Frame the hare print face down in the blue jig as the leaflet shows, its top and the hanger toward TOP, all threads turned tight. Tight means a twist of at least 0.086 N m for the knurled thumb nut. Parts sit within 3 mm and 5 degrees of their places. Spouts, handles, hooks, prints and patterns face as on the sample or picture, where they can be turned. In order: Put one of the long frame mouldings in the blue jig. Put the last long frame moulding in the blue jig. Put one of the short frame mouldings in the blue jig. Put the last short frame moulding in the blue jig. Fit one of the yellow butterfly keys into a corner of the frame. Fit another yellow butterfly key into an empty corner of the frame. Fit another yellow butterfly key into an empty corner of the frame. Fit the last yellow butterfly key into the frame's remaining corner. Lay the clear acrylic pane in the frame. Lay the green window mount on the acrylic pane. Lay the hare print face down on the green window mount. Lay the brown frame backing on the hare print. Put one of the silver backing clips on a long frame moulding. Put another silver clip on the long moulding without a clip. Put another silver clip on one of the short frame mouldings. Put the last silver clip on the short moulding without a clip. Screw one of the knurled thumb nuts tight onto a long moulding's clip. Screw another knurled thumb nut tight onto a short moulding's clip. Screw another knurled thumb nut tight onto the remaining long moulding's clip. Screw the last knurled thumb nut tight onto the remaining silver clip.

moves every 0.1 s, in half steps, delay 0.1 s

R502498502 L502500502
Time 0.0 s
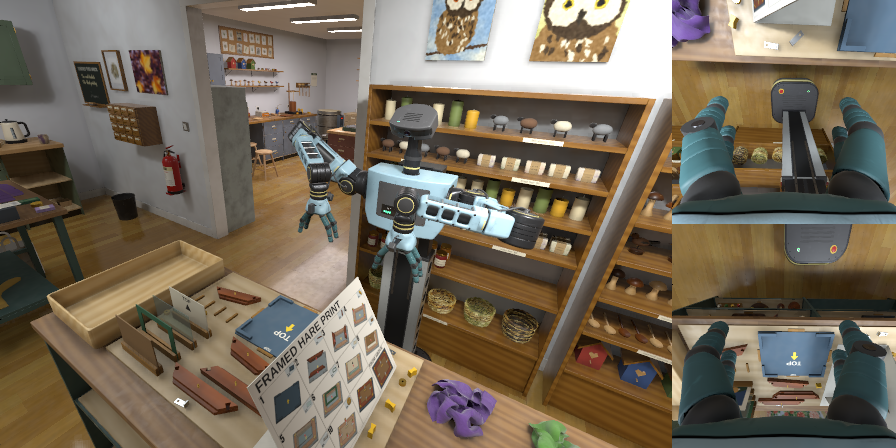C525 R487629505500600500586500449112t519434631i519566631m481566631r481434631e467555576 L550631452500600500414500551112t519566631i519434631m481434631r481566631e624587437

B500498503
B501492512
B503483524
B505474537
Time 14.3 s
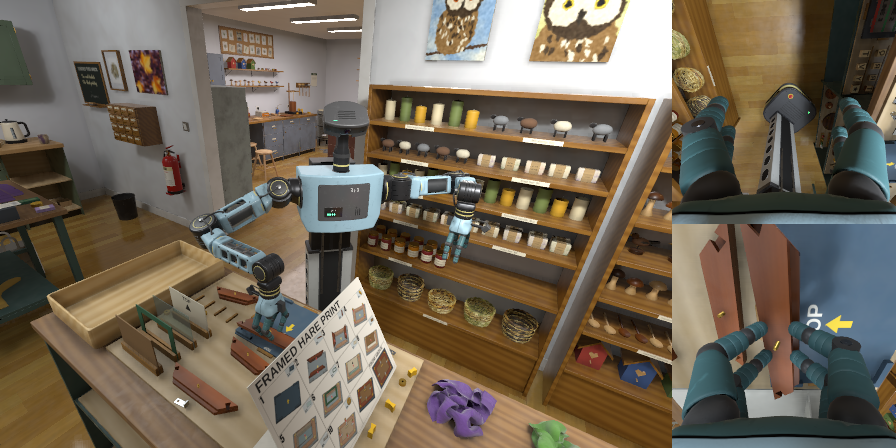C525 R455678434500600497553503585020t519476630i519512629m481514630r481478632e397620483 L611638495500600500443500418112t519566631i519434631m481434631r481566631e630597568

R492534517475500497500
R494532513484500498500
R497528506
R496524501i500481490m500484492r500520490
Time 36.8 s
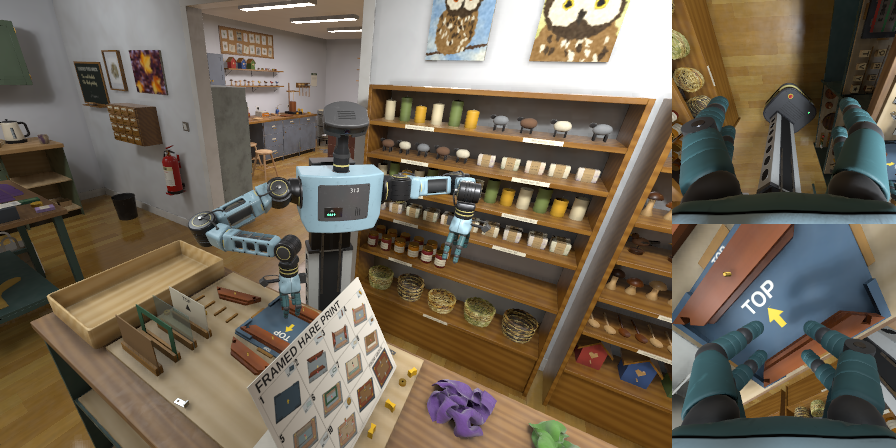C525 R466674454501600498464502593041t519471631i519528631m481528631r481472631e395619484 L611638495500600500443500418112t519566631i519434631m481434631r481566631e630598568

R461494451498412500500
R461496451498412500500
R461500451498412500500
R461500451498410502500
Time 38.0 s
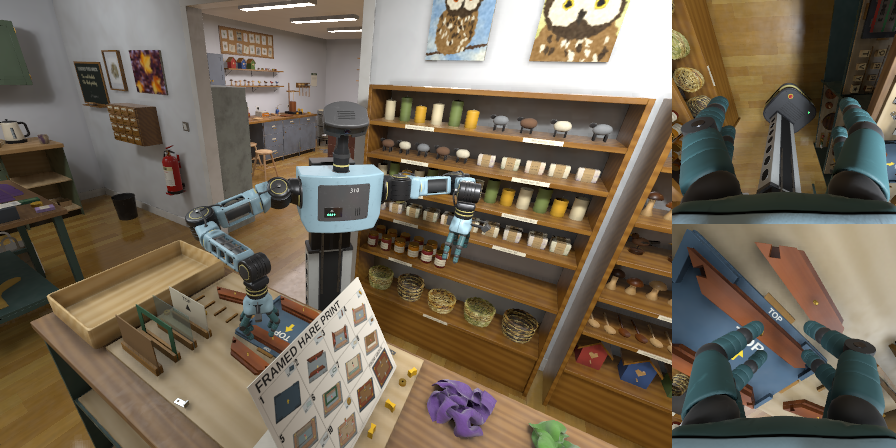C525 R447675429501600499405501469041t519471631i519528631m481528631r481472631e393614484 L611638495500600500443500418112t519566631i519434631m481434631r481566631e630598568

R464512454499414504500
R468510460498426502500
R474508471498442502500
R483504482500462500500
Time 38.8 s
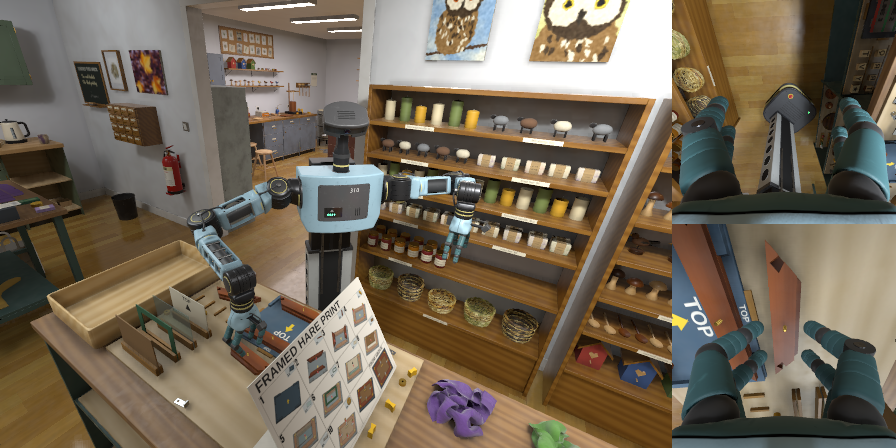C525 R440678419500600500438500421041t519471631i519528631m481528631r481472631e396615481 L611638495500600500443500418112t519566631i519434631m481434631r481566631e630598568

R498500502500500500500
hold
hold
R500512502
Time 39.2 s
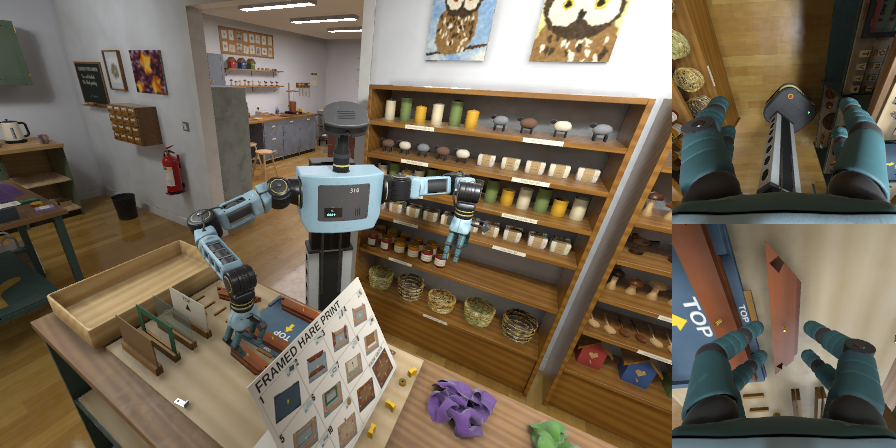C525 R440678419500600500438500421041t519471631i519528631m481528631r481472631e396615481 L611638495500600500443500418112t519566631i519434631m481434631r481566631e630598568

R502524502
R502542502
R502552502500498500500
R500550502
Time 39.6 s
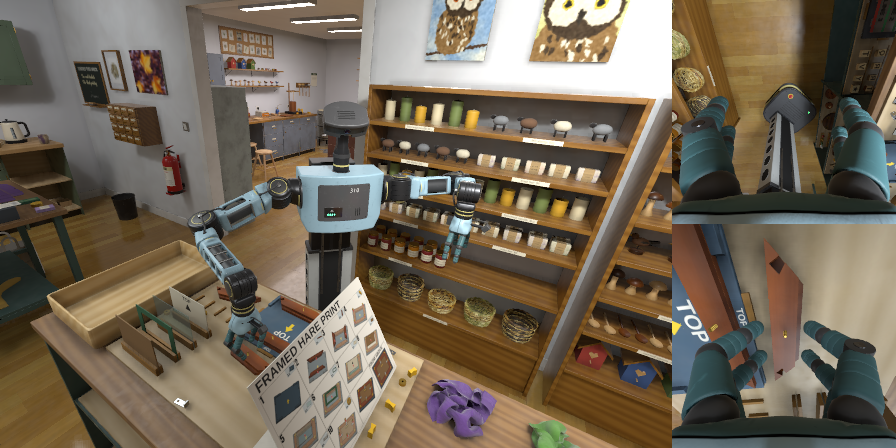C525 R440682419500600500438500421041t519471631i519528631m481528631r481472631e396616481 L611638495500600500443500418112t519566631i519434631m481434631r481566631e630598568

R500540502
R498524502500500500500
hold
hold
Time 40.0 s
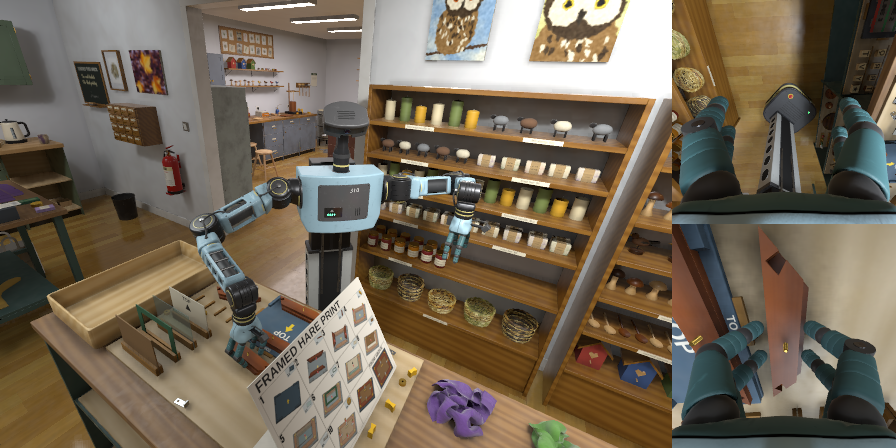C525 R440689419500600500439500421041t519471631i519528631m481528631r481472631e397619481 L611638495500600500443500418112t519566631i519434631m481434631r481566631e630598568

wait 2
Rt500505500i500495500m500495500r500504500
hold
Rt500505500m500495500r500504500
Rt500501500i500495500m500495500r500504500
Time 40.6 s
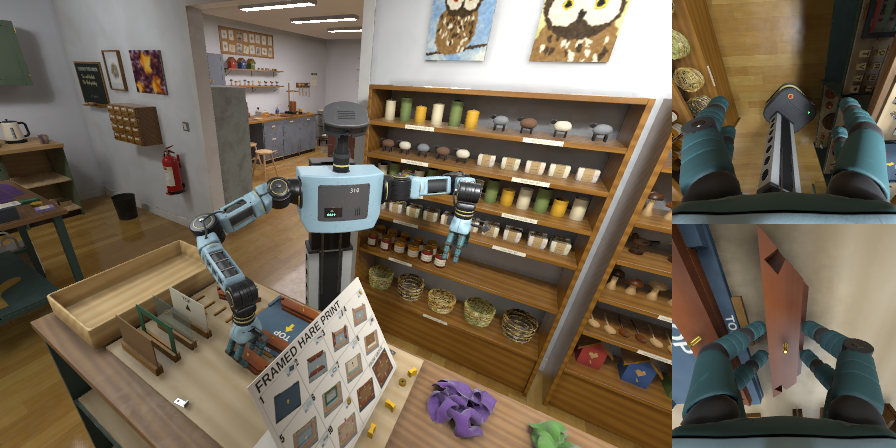C525 R440689419500600500439500421035t519475631i519525631m481526631r481474631e397619481 L611638495500600500443500418112t519566631i519434631m481434631r481566631e630598568

Ri500495500m500495500r500499500
Ri500500501m500498500
Rt500508498i500491498m500491498r500510498
Rt500515495i500482493m500482493r500520493
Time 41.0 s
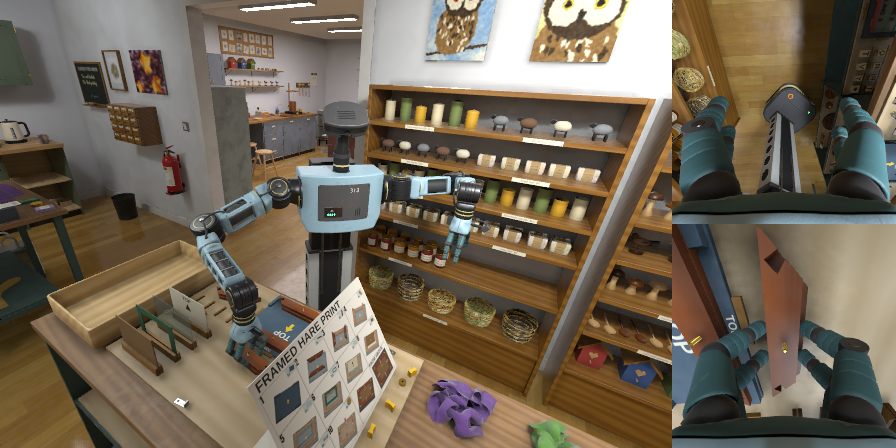C525 R440689419500600500439500421032t519475631i519523631m481523631r481474631e397619481 L611638495500600500443500418112t519566631i519434631m481434631r481566631e630598568

Rt500519493i500474489m500474489r500527490
hold
R500492502r500524491
R500476502
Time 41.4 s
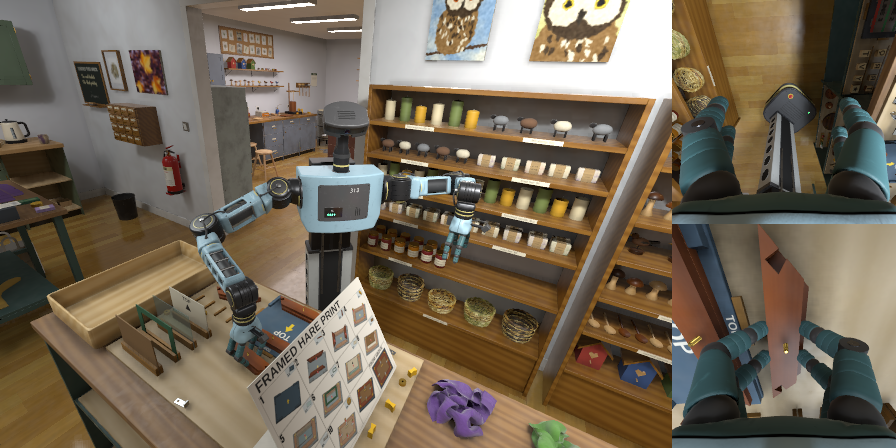C525 R440689419500600500439500421028t519478630i519522631m481522631r481478630e397619481 L611638495500600500443500418112t519566631i519434631m481434631r481566631e630598568

R513458504500514500500
R532440512500536500500
R555432521500558500500
R574432528500572500500
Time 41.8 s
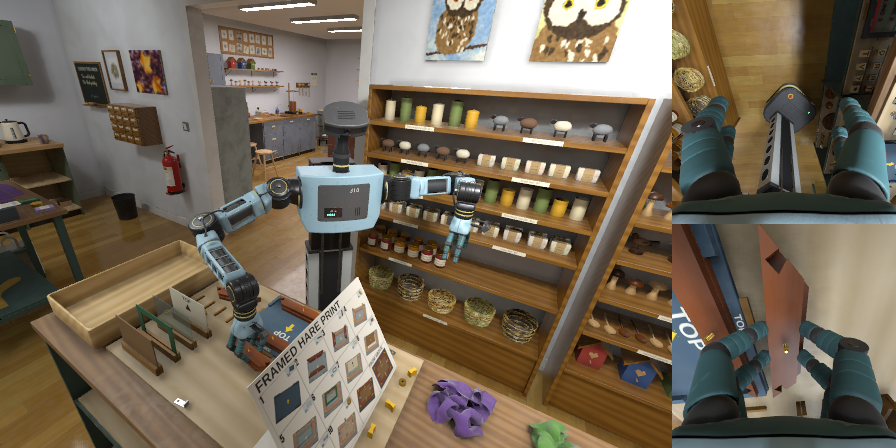C525 R442684420500600500434500425028t519478630i519522631m481522631r481478630e397618481 L611638495500600500443500418112t519566631i519434631m481434631r481566631e630598568

R589440532500580500500e523500473
R596452535500584500500e532508467
R602466537500584500500
R604478538500584500500
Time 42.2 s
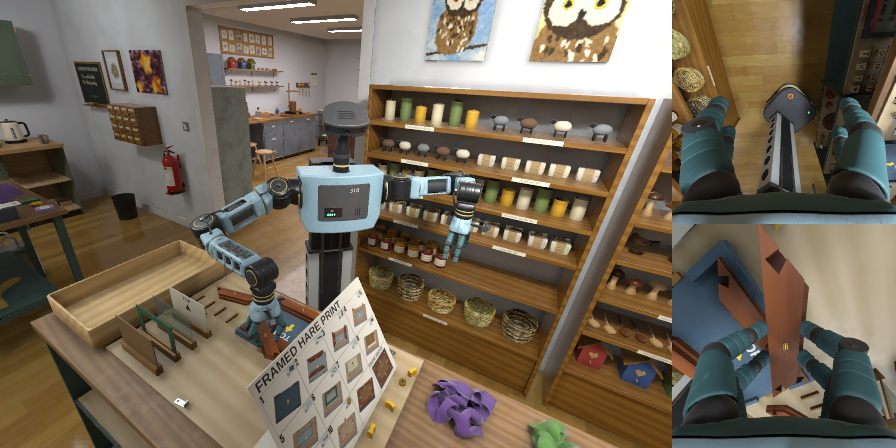C525 R455673424500600500409500459028t519478630i519522631m481522631r481478630e400618477 L611638495500600500443500418112t519566631i519434631m481434631r481566631e630598568

R606492538500584498500
R606504540500584498500
R602518539500584498500
R596528535500580500500
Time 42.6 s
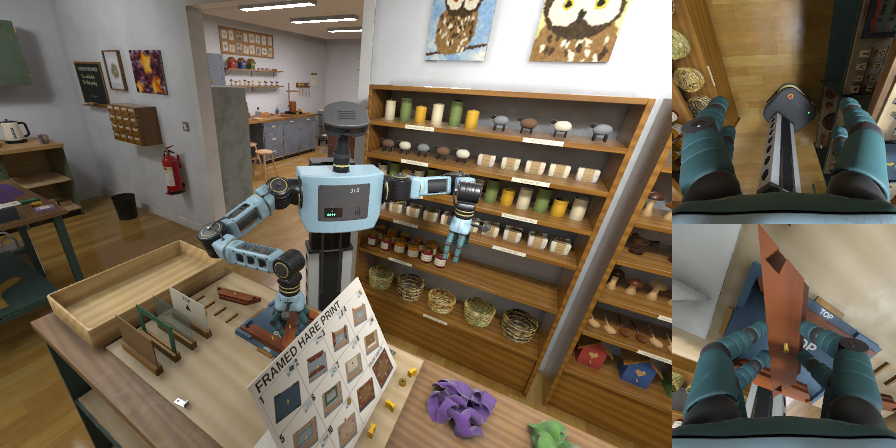C525 R473671430500600500400500506028t519478630i519522631m481522631r481478630e408622471 L611638495500600500443500418112t519566631i519434631m481434631r481566631e630598568

R581534529500570500500
R562532522500556498500
R536524515500538498500
R517512510
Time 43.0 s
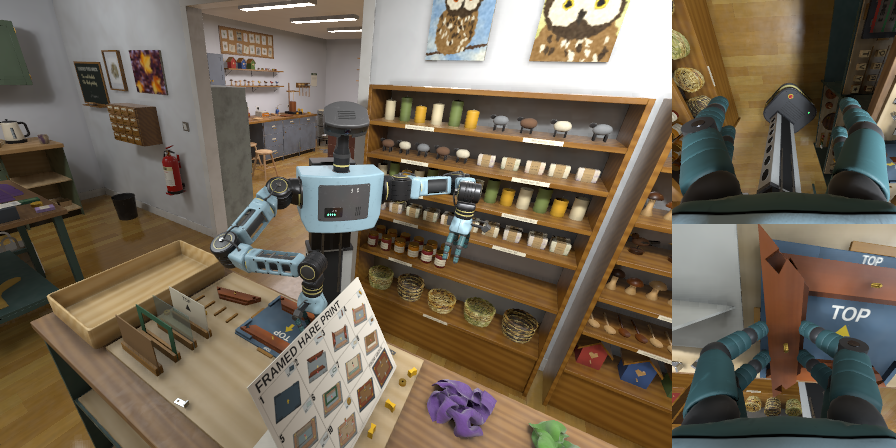C525 R487676435499600500411499545028t519478630i519522631m481522631r481478630e419629468 L611638495500600500443500418112t519566631i519434631m481434631r481566631e630598568

R505504505
hold
hold
hold
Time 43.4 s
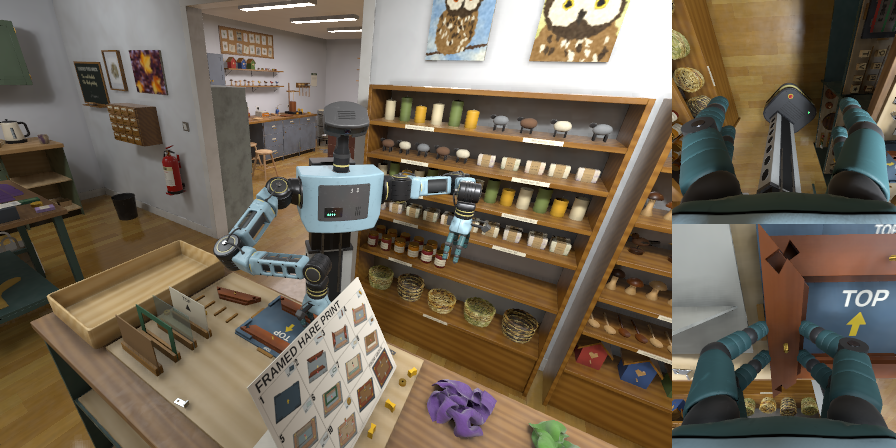C525 R490678436500600500415500553028t519478630i519522631m481522631r481478630e420630468 L611638495500600500443500418112t519566631i519434631m481434631r481566631e630598568

R498506502502498502500
R496516501
R496522501505498503500
R496522501t500516495i500474489m500474489
R496518503503500504500
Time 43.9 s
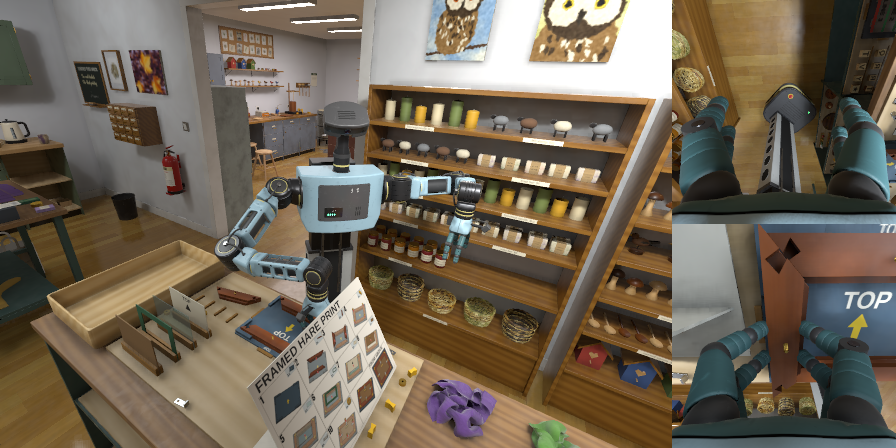C525 R489681436499600502415498552028t519478630i519522631m481522631r481478630e421631468 L611638495500600500443500418112t519566631i519434631m481434631r481566631e630598568

R495514505
R495512505
R494512503
R496514503
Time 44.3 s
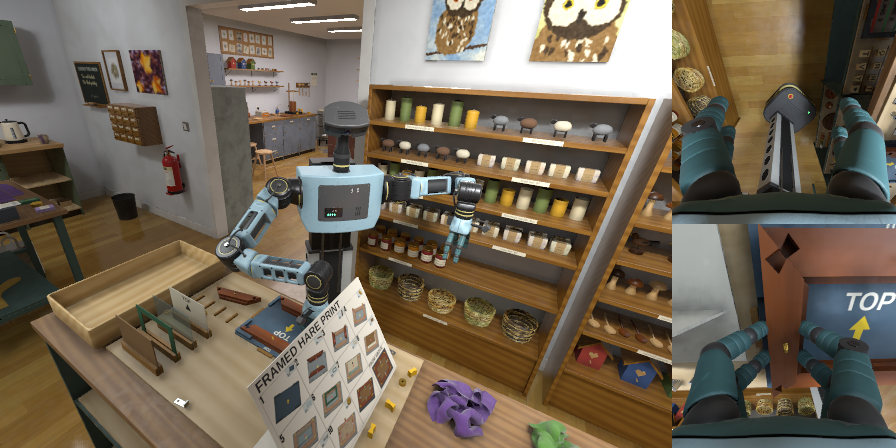C525 R489683436497600503415496552028t519478630i519522631m481522631r481477630e421632468 L611638495500600500443500418112t519566631i519434631m481434631r481566631e630598568

R498514500
R498514500
R500512500
R498512502
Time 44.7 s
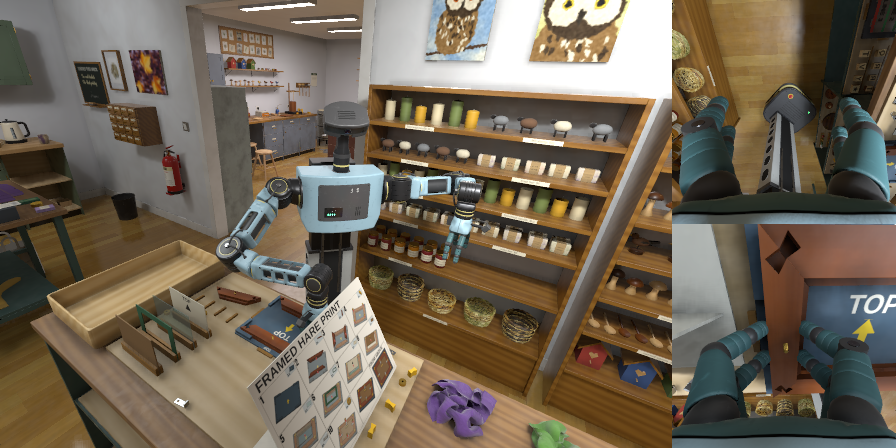C525 R489686436497600503415496552028t519478630i519522631m481522631r481477630e421632468 L611638495500600500443500418112t519566631i519434631m481434631r481566631e630598568

R498510502
R498506502
hold
hold
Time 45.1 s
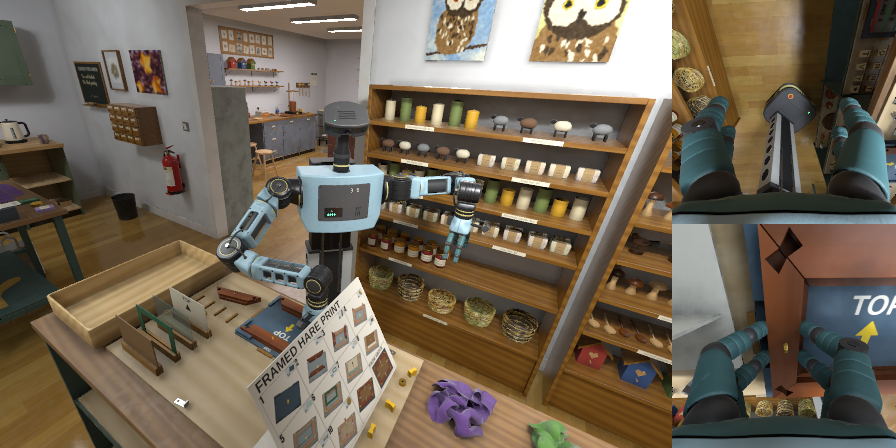C525 R489687436497600502415496552028t519478630i519522631m481522631r481477630e422633468 L611638495500600500443500418112t519566631i519434631m481434631r481566631e630598568

R498500500
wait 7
Rt500515495i500475489m500475489r500522492
Rt500507498i500488496m500488496r500511497
Rt500499500i500501500m500501500r500499500
Rt500498500i500502500m500502500r500498500
Rt500496500i500504500m500504500r500496500
hold
hold
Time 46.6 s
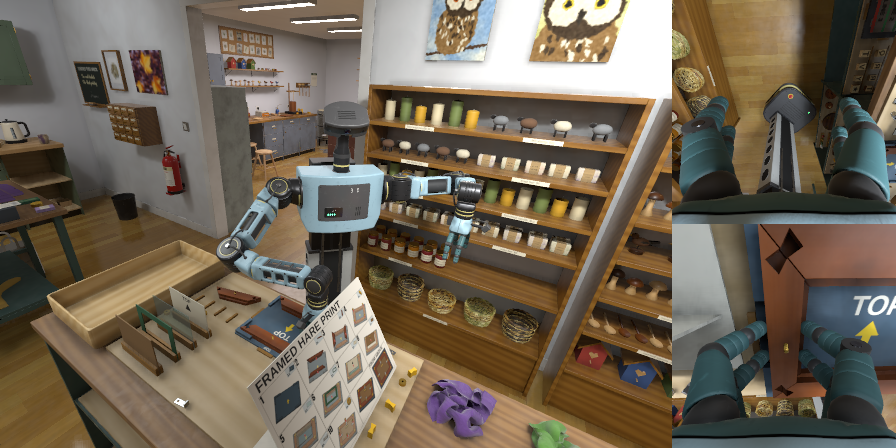C525 R489687436497600502415496552033t519475630i519525631m481524631r481475631e422633468 L611638495500600500443500418112t519566631i519434631m481434631r481566631e630598568

Ri500502500
R498498502
R498490502
R498476502i500501500m500502500
R487456510500502498500t500499500i500501500
R468438520500506498500r500499500
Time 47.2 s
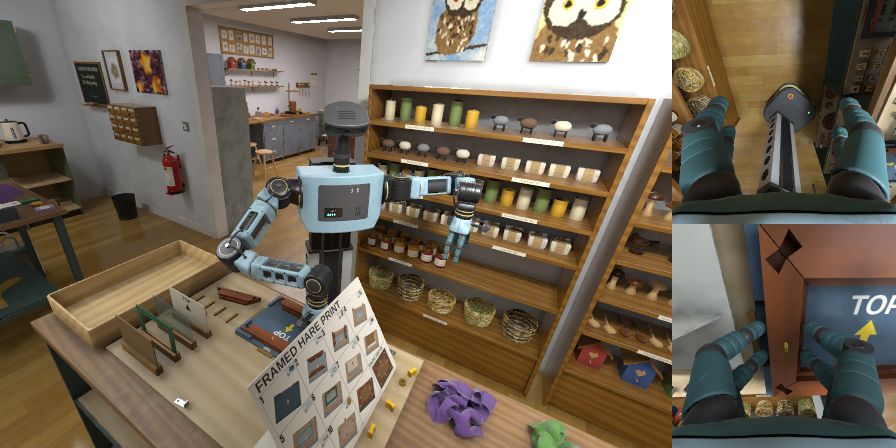C525 R489686436497600502415496552038t519473630i519527631m481527631r481473631e421633468 L611638495500600500443500418112t519566631i519434631m481434631r481566631e630598568

R444424534500510500500
R423418545500514500500
R408414551500518500500t500499501
R400412554500520500500
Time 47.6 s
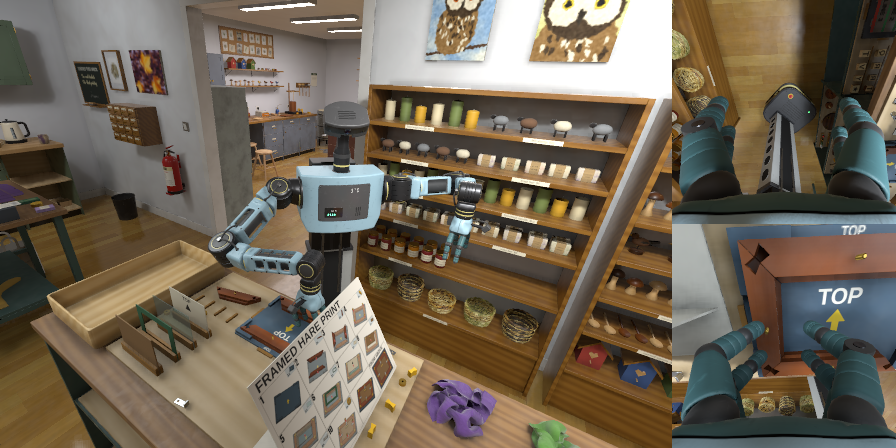C525 R482675440498600502417497556040t519472630i519528631m481528631r481472631e414628470 L611638495500600500443500418112t519566631i519434631m481434631r481566631e630598568

R398410554500520500500
R396410552500520500500
R396410548500520500500
R395410543500520500500
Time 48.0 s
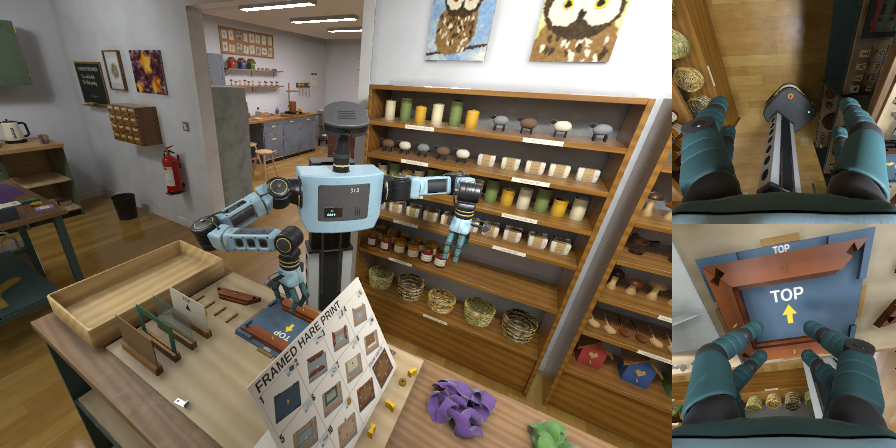C525 R466660449499600501424499565041t519471631i519528631m481528631r481472631e398618480 L611638495500600500443500418112t519566631i519434631m481434631r481566631e630598568

R392410535502520500500
R391410527502520500500
R391420513500520500500
R393434496500518500500
